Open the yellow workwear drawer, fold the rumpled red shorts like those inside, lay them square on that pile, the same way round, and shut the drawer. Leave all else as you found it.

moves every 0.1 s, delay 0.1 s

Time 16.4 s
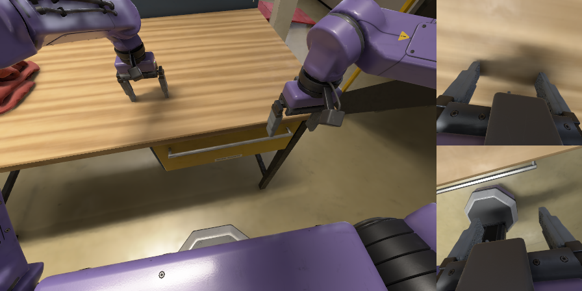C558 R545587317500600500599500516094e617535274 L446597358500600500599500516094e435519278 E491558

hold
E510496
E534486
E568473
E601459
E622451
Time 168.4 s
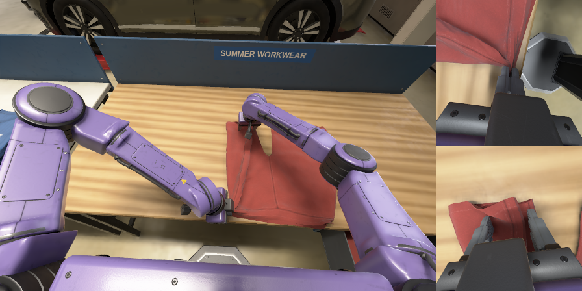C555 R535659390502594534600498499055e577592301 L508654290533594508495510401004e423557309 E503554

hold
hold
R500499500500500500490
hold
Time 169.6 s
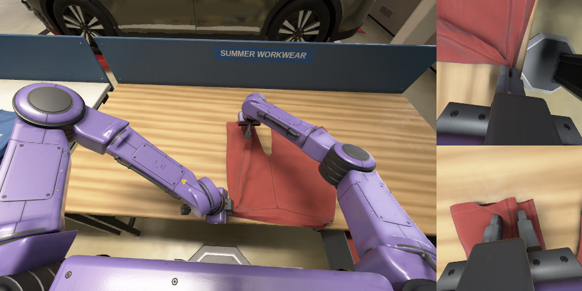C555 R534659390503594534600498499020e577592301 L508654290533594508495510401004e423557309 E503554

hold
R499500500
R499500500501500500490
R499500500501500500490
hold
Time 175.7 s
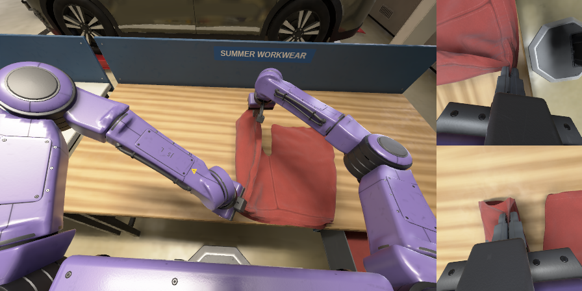C555 R542633389502593535600498499006e588583300 L517641291536593508454525415004e429546307 E503554

R521478498502499500500 L519485499508521500500e509497500
R522480498502500500500 L520486499508521499500
R523484497502500499500 L521488499508521499500
R524485498502501500500 L521489499508521499500
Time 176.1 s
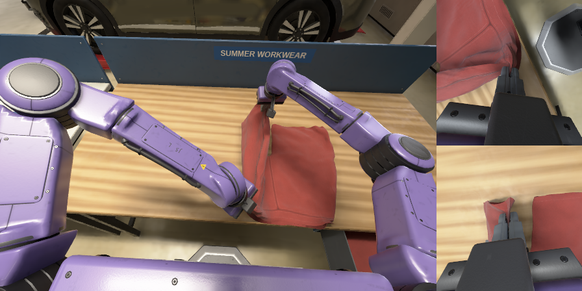C555 R548626388502593537600498499006e594580297 L523636291537592507436531430004e432545307 E503554

R523487498502501500500 L521490499509521499500
R523490498502501500500e515500491 L521491499509521499500
R522492498502501500500 L521492499509521499500e513505502
R521494498502501500500 L521493499509521499500e513506502
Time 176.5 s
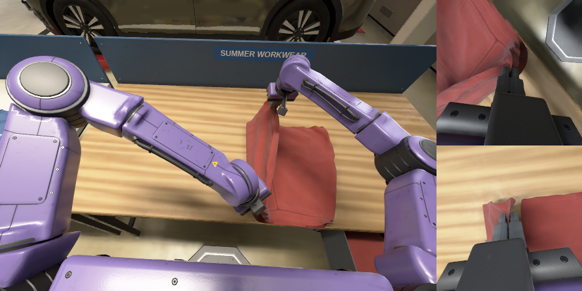C555 R558620387503592540600498498006e600578294 L532632290540591507420539455004e437544307 E503554

R520495499502501501500 L520495498509520500500e514506502
R519495499502502501500 L520496499509519500500
R518496499 L518497498508517500500
R517497499502502500500 L517497499507516499500
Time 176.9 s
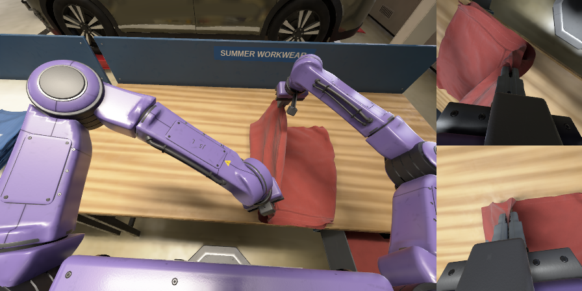C555 R564619386502591542600499497006e604578291 L538630290542591507412542478004e442546308 E503554

R515498499 L516497498507515499500
R514498499502502501500 L514497499506514499500
R509498499501501501500 L509498499505510500500
hold
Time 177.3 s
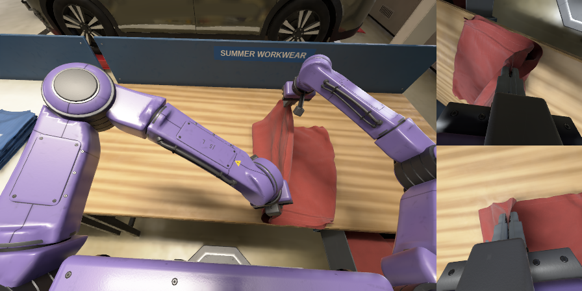C555 R570618386503590544600500494006e608578289 L544629290544590507410544501004e446547308 E503554

hold
hold
hold
hold
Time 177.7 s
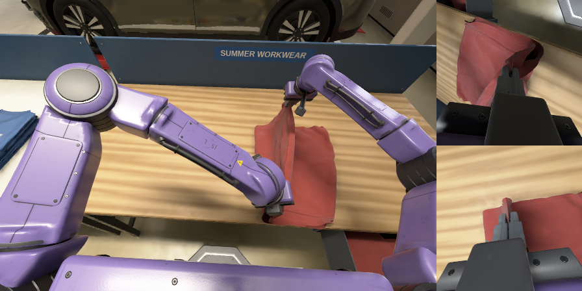C555 R571618386503590544600500494006e608578288 L545629290544590507410544504004e447547308 E503554

hold
hold
hold
hold
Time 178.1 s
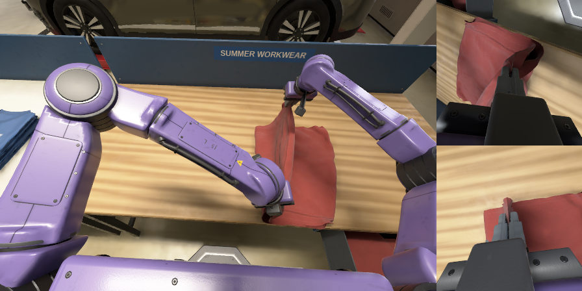C555 R571618386503590544600500494006e608578288 L545629290544590507410544503004e446547308 E503554

hold
hold
hold
hold
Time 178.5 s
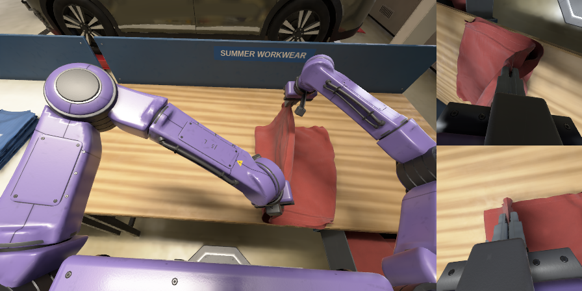C555 R571618386503590544600500494006e608578288 L545629290544590507410544503004e447547308 E503554

hold
hold
hold
hold
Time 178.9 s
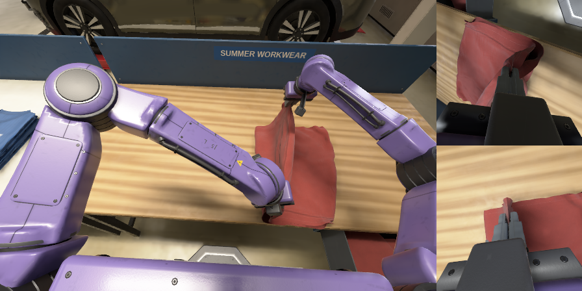C555 R571618386503590544600500494006e608578288 L545629290544590507410544503004e447547308 E503554

hold
hold
R498500501 B500500499
R497500500 L499500499 B501500496
R496500500500499500500 L498500499500499500500 B502500493
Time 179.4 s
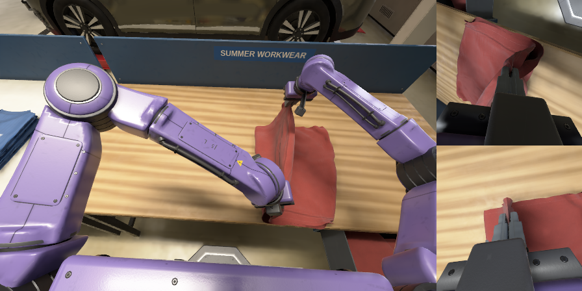C555 R571618386503590544600500494006e608578288 L545629290544590507410544503004e447547308 E503554

R496499500 L498500499 B502500491
R494500500500499500500 L497500499 B502500489
R490499500500499500500 L496499499500498500500 B503500487
R487499500500498500500 L494499499e495501501 B504500485
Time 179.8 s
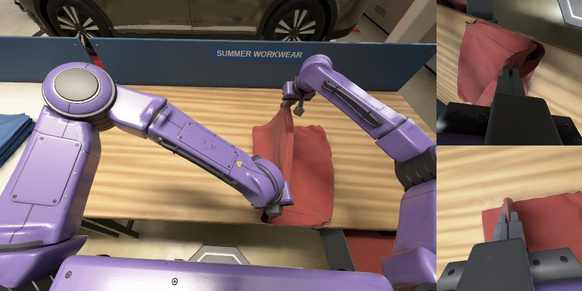C555 R569618386502590544600500495006e608578288 L544629289544590507410544503004e446547308 E503554

R484500502500497500500e492504506 L493500500500497500500 B504500483
R481501503500496500500 L492500500499497500500 B504500481
R479501503500496500500 L491500499499496500500 B504500480
R477499502500496500500 L490499499500496500500 B505500479
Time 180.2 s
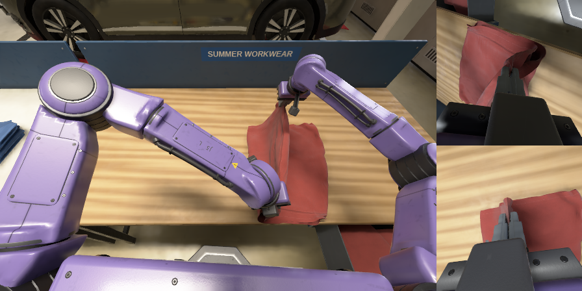C555 R564618387501590544600500498006e605578290 L542629289544590509410544500004e445547308 E503554

R474499502500496500500 L489500499500496500500 B505500477
R472499503500496500500 L487500500500496500500 B506500476
R470500503500495500500e484502510 L487500500500495500500 B506500475
R468500503500495500500 L487500500500495500500 B506500475
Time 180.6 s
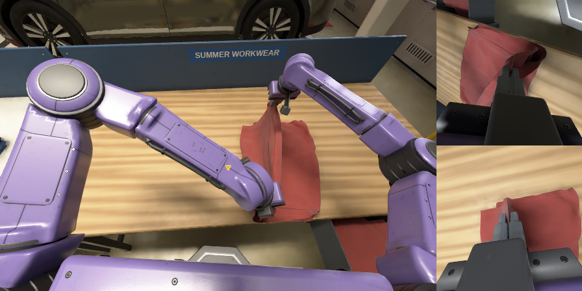C555 R555618388499590544600500503006e601578294 L538629289543590511410544495004e442545307 E503554

R467500502500494500500 L486500500500495500500 B506500475
R467499502501494500500 L486500499500495500500 B506500475
R466499501501494500500e482502509 L485499499500495500500 B506500474
R466500501500495500500 L485500500500494500500 B505500475
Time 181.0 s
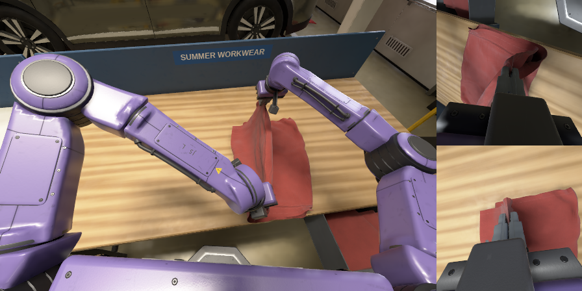C555 R544618389496590544599500510006e595578297 L533629289543589513411544489004e439543307 E503554

R466500500500495500500 L486500500500494500500 B505500476
R466499500500494500500 L486500499500494500500e492498498 B505500477
R466499500501494500500 L486499499500495501500e490498499 B506500477
R468500500500495500500 L486500499500495501500 B505500478
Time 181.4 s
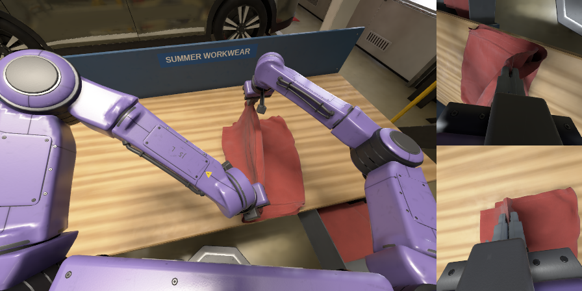C555 R532618389493590543599499517006e588578300 L528629289542589517412544483004e436541306 E503554

R469500500500495500500 L487500499500495500500 B505500480
R471500499500495500500e480502506 L487500499500495500500 B504500482
R471498498501495501500 L488499499500495500500 B504500484
R474499498500496500500 L489500499500496500500 B503500486
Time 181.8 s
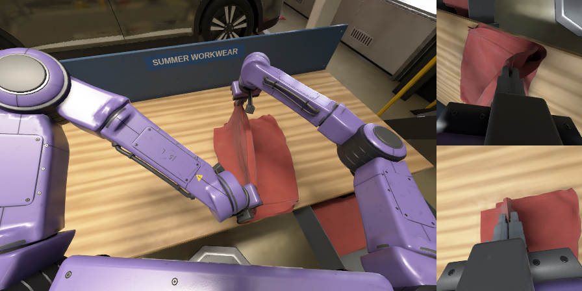C555 R520618389490590543597499523006e581578303 L523629289540589519413544477004e432540305 E503554

R477499498500496500500 L491500499500496500500 B503500488
R480500499500497500500 L492500499500497500500 B502500490
R482500499501497500500 L493500500500497500500 B502500492
R485500499500498500500 L493500500 B501500494
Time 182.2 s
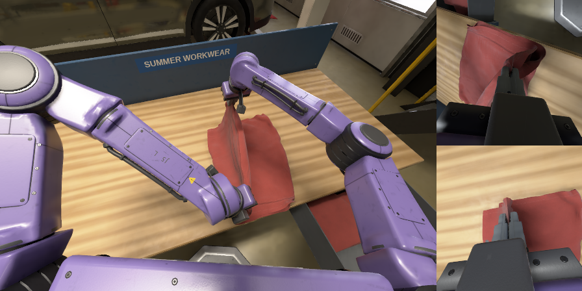C555 R513618389488590542596500528006e575578304 L520629289539589521414544473004e431539305 E503554

R487499499500498500500 L495500500500498500500
R490499500500498500500 L495500500
R492499500 L496499500500498500500
R493500500
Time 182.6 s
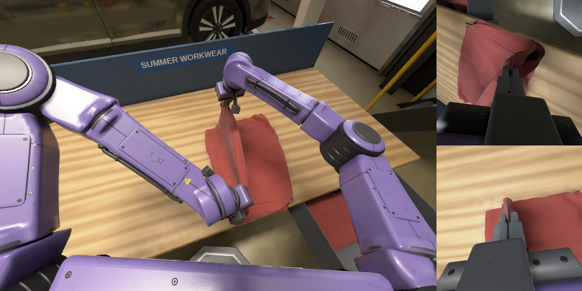C555 R507618388487590542595499530006e572577305 L518629289539589522415544471004e429539304 E503554

R496500500
L500500500
hold
hold
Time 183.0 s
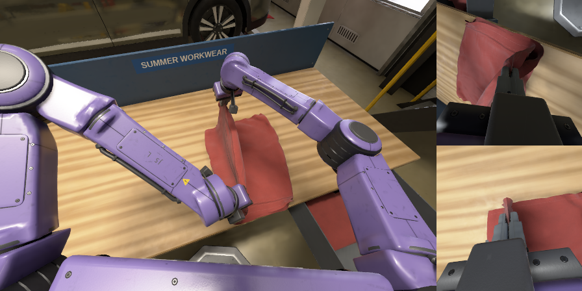C555 R505618389487590542595499531006e570577305 L517629289538589523416544470004e428538304 E503554

hold
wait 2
R505496501 L505499501502504501500
R510493502500501501500 L510499503503509502500
R514489503 L514498505505513503500
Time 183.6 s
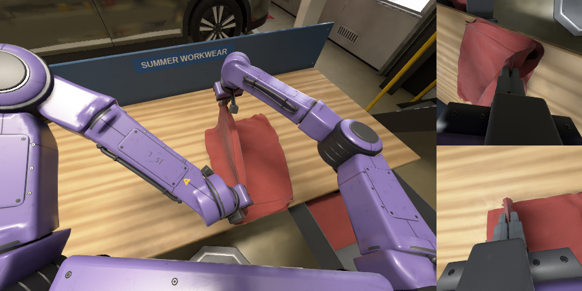C555 R506617389487590542595499531006e571577305 L518629289538589523415544472004e429538304 E503554

R516489503501501501500 L516498506506515504500
R516488504 L516499506507516504500
R518489504502500500500 L517499506507516504500
R518490504502500501500 L518499506507517504500e514504503
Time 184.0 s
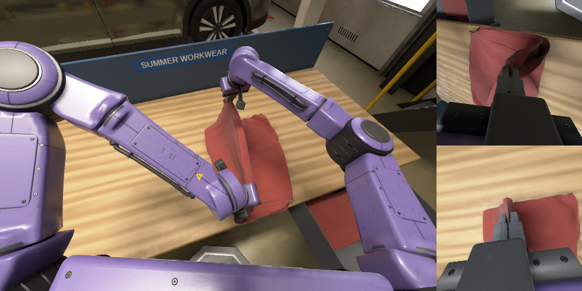C555 R512614390486589543595500530006e574575304 L523629292538590522409541491004e433538304 E503554

R520492505502500501500e514502497 L519500506507517504500
R520495505502500501500 L520501507507517504500
R521498506502500500500 L520502507507517504500
R521501507502500500500 L521503507507516503500
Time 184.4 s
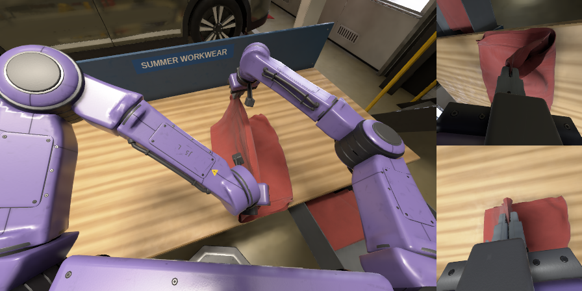C555 R519611392486588545595500530006e579575303 L530629294538590522408536514004e439539305 E503554

R522504507502500500500 L521505506507516503500
R522509507502500501500 L521506506507515503500
R522513507502500501500e514511495 L521508507506514504500e518511503
R523517508502500501500 L522509507506514504500e518513503
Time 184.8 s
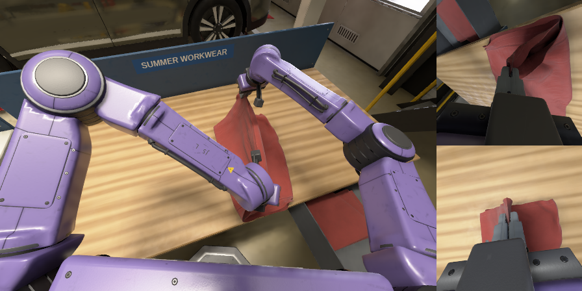C555 R526613394485587547595500530006e584576302 L538631296539590522411530534004e445541306 E503554

R523520509502500501500 L522510507506514503500
R523522509 L521511506506515503500
R522523509502500500500 L520512506506515503500
R522524509 L520513505507515503500
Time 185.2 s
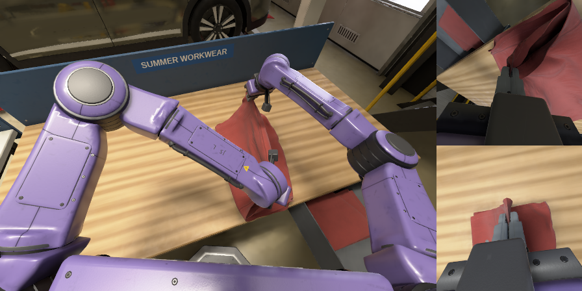C555 R533619397484586549595501530006e588580300 L544634298538590522416524549004e452545306 E503554

R522525509 L519513505507515503500
R522525509 L519513504507516504500
R521525508e501513497 L518514505507516504500e516515500
R519525508 L517515504507516504500e515516500
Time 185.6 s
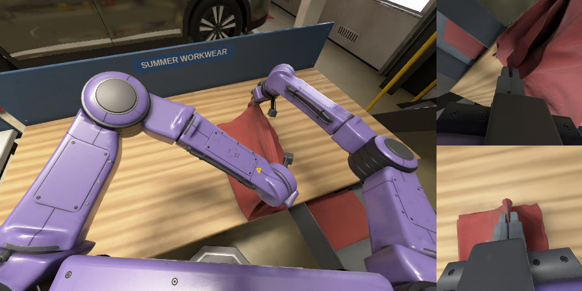C555 R541628400484585550595500530006e590583299 L551639300538590522426515566004e459550306 E503554

R518525507 L515515504507515503500e513516500
R516526507 L514515503506515503500
R515526506 L513514503506514503500
R514525505 L512515503505513503500
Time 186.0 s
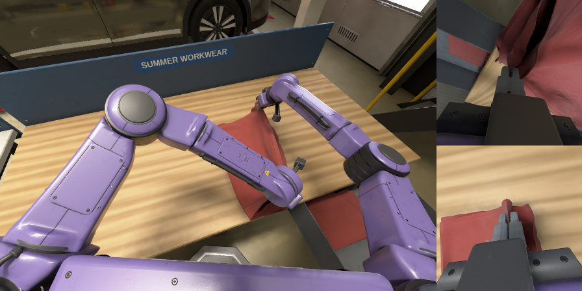C555 R549638403484585550595500530006e590588298 L558645302538590522442505581004e464555306 E503554

R513525504 L511514503505512503500
R512525504 L510514502505511502500e509516499
R510524504 L510513501505510502500e507519500
R510523503 L509513501504509502500e504521501
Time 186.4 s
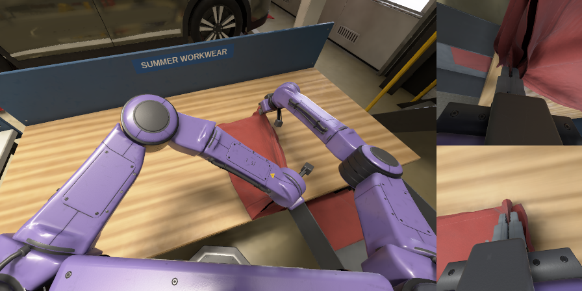C555 R553647405484585550595500530006e588590298 L562650303538590522454497589004e468559305 E503554

R508520503 L508511501503508502500e503520501
R506513502 L505508501502506501500
R503506501
hold
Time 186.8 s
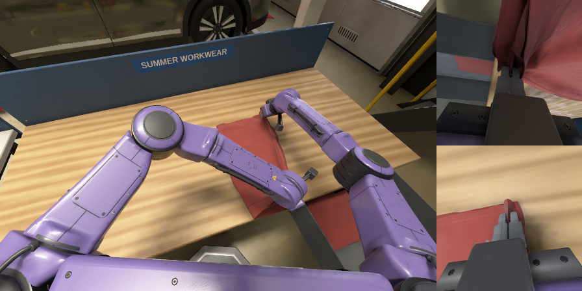C555 R556654406484585550595500530006e586593298 L564654303538590522462493592004e470567305 E503554

hold
hold
Le499505501
Le492519505
Le487535506
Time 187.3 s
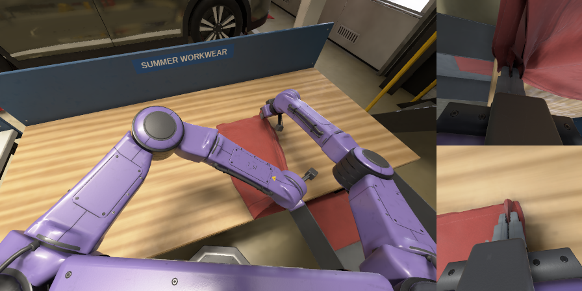C555 R556654406484585550595500530006e586593298 L564654304539590522463493593004e469567305 E503554

Le484546505
Le484551501
Le486551497
Le488552492
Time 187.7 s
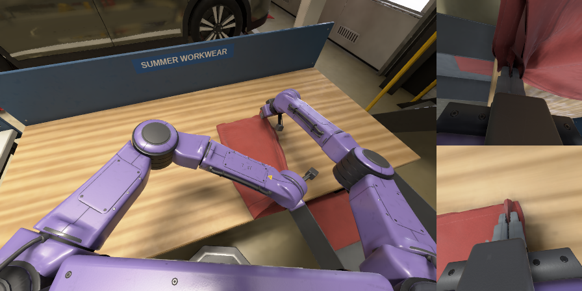C555 R556654405484585550595500530006e586593298 L564654303539590522463493593004e464581307 E503554

Le491550488
Le493549484
Le496547480
R500501500499499504500 L500502499503499503500e504534482
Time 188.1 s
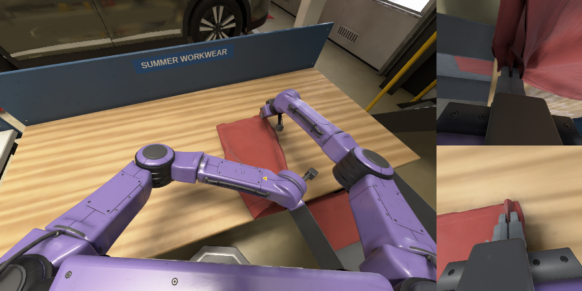C555 R556654406484585550595500530006e586593298 L564654304539590522463493593004e460599304 E503554

R501501500497497510500 L500503498506498507500
R502503500495496515500 L501504498509497510500
R503502500495495517500 L502504497510497511500e524494493
R502503501495495517500 L502504498511496511500e525494491
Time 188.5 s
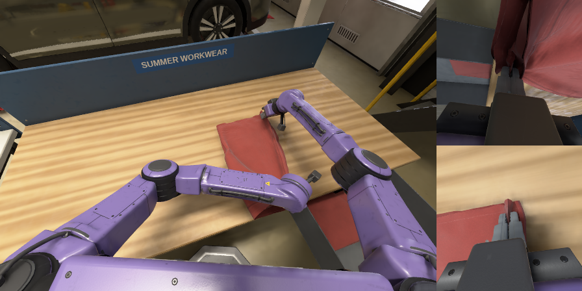C555 R557654406475585547594510533006e585594298 L564655303532591528462486591004e464606299 E503554

R501502500496496515519 L501504497510496511521e525495489
R499501499497497510500 L500502498508497509500
R499499498499499504515e486495505 L499500498504499505514
R502494498e513504498 L499494498
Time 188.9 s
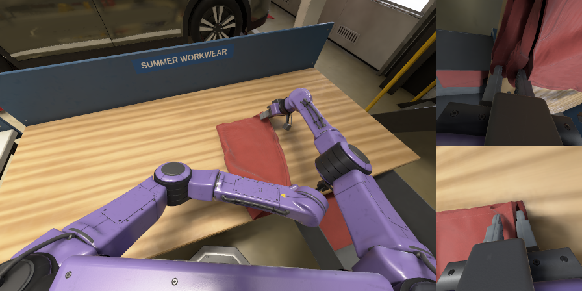C555 R557656405457581540589529537025e573592302 L565657302519590540460470587025e472605295 E503554

R505487497500500500505e531509491 L499487497500500500505
R509481494 L498478494
R510474490 L497470491e500493505
R512466489 L495463489e500491505
